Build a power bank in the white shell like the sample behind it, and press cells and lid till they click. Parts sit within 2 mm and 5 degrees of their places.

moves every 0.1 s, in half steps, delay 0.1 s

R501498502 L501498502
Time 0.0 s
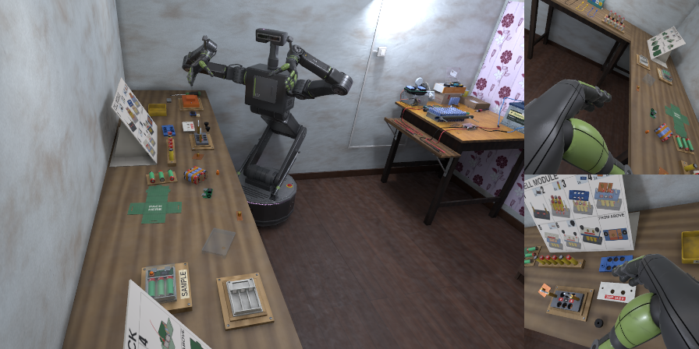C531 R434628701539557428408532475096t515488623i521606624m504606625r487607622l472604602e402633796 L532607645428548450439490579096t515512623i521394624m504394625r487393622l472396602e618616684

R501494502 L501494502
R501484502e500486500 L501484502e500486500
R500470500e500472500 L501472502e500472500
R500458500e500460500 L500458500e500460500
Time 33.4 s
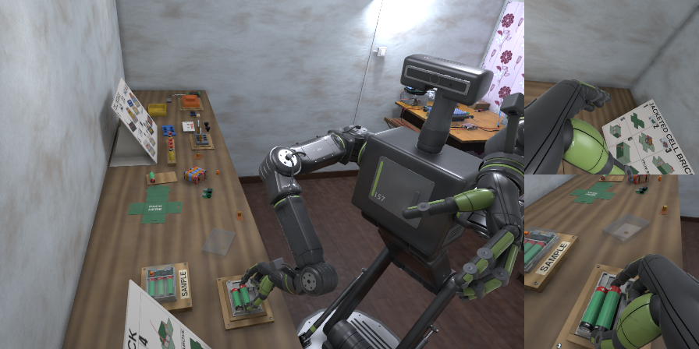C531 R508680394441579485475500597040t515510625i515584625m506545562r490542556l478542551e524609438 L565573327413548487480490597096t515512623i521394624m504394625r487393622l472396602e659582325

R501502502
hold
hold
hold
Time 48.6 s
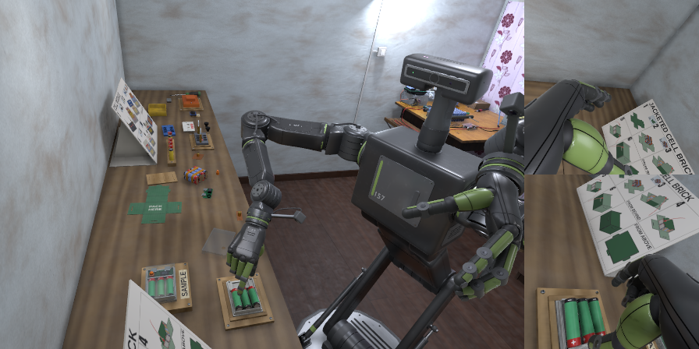C531 R508668395492597477468476408048t515504624i515590625m506544574r490541566l478539559e507609502 L565573328413548487480490597096t515512623i521394624m504394625r487393622l472396602e659582325

Rt544532494i504526493m498511532r500497515l500499506
Rt555557478i507536485m497554551r496523547l497507530
Rt537574460i509538477m498597528r493575548l487542544
Rt501571454i508526480m500596493r492604512l478575523
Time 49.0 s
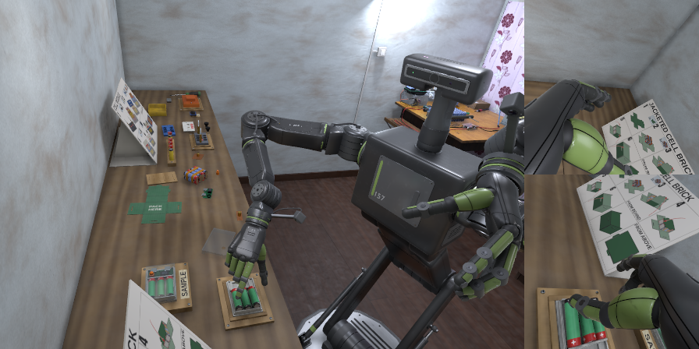C531 R508668395492597477468476408039t574557605i522628611m503595627r486564615l475548592e507609502 L565573328413548487480490597096t515512623i521394624m504394625r487393622l472396602e659582325

Rt485545470i505514488r496580484l484571498
Rt483522485m501512491r500527487l495538487
Rt492503500i497494506m500493506r501502498l501512491
Rt496487509i491464525m499454521r501474515l501497502
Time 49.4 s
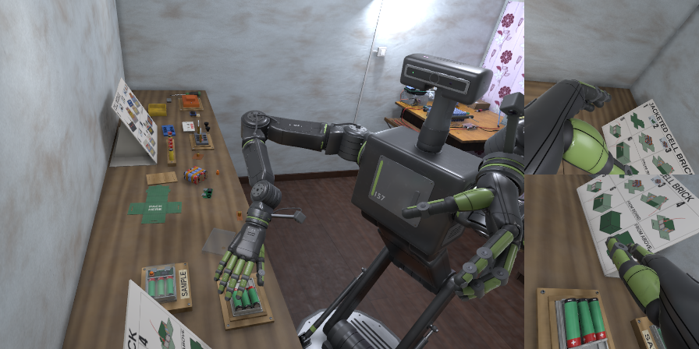C531 R508668395492597477468476408027t560602574i526641599m504648607r483639604l459616592e507609502 L565573328413548487480490597096t515512623i521394624m504394625r487393622l472396602e659582325

Rt490472514i490431528m500412501r504432511l506462513
Rt479460509i494423517m502410464r506409477l515428495
Rt468456498i500442502m503445453r506432451l516432467
Rt476469494l505462460
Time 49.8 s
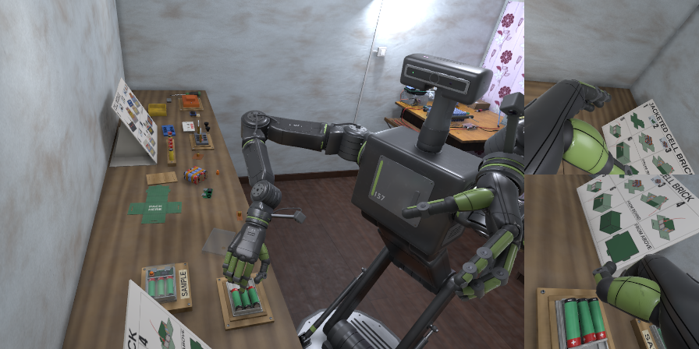C531 R508668395492597477468476408000t537563587i516559628m506546587r489544589l472547588e507609502 L565573328413548487480490597096t515512623i521394624m504394625r487393622l472396602e659582325

Rt486485496i501491498m500498492l505491473
Rt495496497i500495499m500499494r500499493l503500491
R501500502t498498499i500498500r500500496l501500496
R492514496r500500497
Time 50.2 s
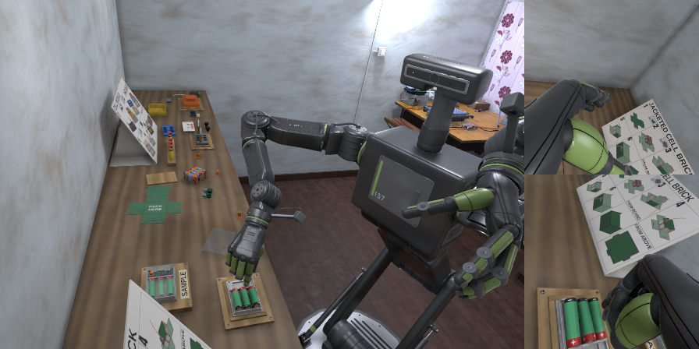C531 R508668395492597477468476408000t523546583i517550625m506544577r490540568l477538561e507609502 L565573328413548487480490597096t515512623i521394624m504394625r487393622l472396602e659582325

R483530494t498498499i500498500
R478540491t499499498
R475542490
R485538495
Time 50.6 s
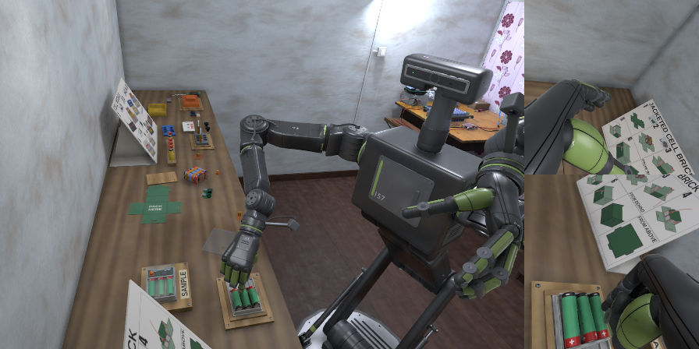C531 R504675393492597477468476408000t522544581i517548624m506543575r490540566l478538560e507612500 L565573328413548487480490597096t515512623i521394624m504394625r487393622l472396602e659582325

R496528500t499500500i500499500
R500526504
R500534506i500499500
R500534504i500502501
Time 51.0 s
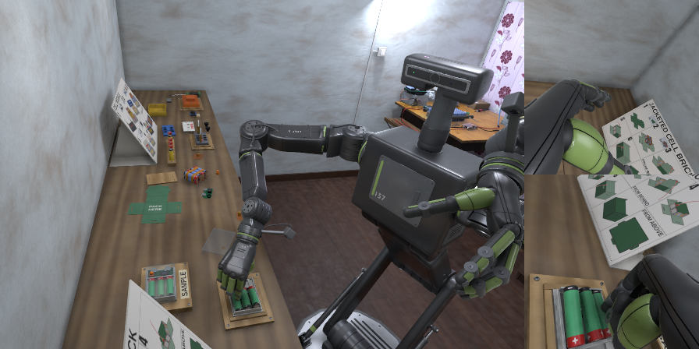C531 R502680392492597476469474409000t521544580i518546624m506543575r490540566l478538560e507616498 L565573328413548487480490597096t515512623i521394624m504394625r487393622l472396602e659581325

R500534506
R500528506
R500520506
R504500505
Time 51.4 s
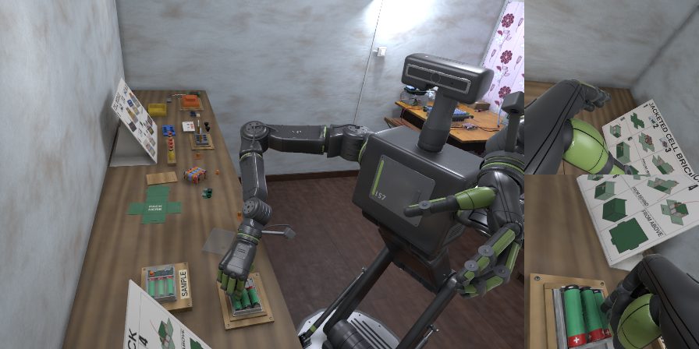C531 R503680392491597475469474409000t521544580i518546624m506543575r490540566l478538560e507617499 L565573328413548487480490597096t515512623i521394624m504394625r487393622l472396602e659582325

R511480507i499504501
R522480509i499503501
R531490510i499501500
R525510510i500501500
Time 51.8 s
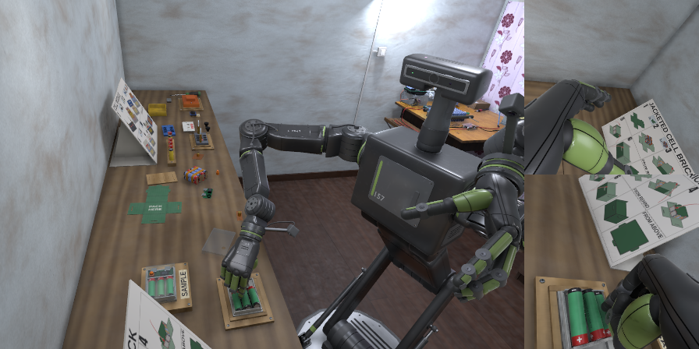C531 R506678393492597477468476408000t521544581i517548625m506543575r490540566l478538560e507615500 L564573327413548487480490597096t515512623i521394624m504394625r487393622l472396602e659582325

R510520505
R503528503i500501500
R501534504i500498499
R505532502i501496499
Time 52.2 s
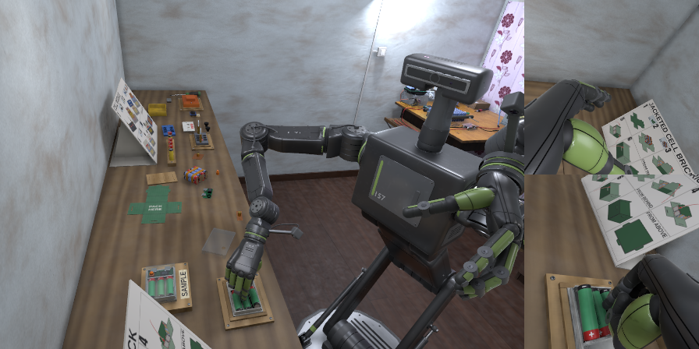C531 R507681394491597476468475409000t521544581i517552625m506543575r490540566l478538560e507618500 L565573328413548487480490597096t515512623i521394624m504394625r487393622l472396602e659582325

Ri501494499
R508514504
R510502505i501494498
R517486505
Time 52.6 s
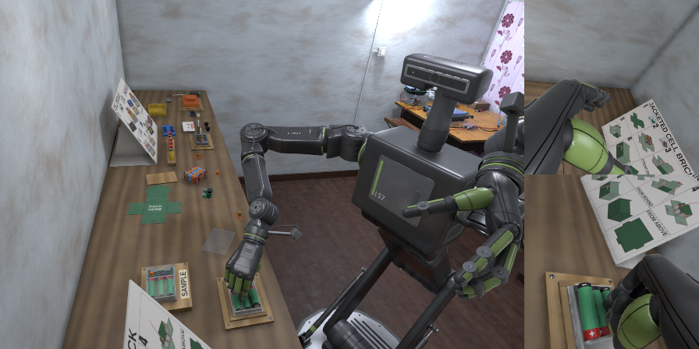C531 R507681394491597476468475409000t521544581i517551625m506543575r490540566l478538560e507619500 L565573328413548487480490597096t515512623i521394624m504394625r487393622l472396602e659582325

R524472508
R529480510e499484503
R527498509i500501500
R517516505
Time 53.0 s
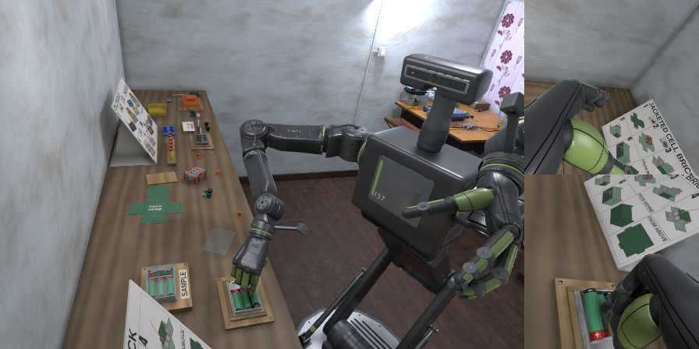C531 R512678395492597477468476408000t521544581i518545623m506543575r490540566l478538560e507616501 L565573328413548487480490597096t515512623i521394624m504394625r487393622l472396602e659582325

R505524502
R501530502i499505502
R499532503i499504502
R500532504i499506502
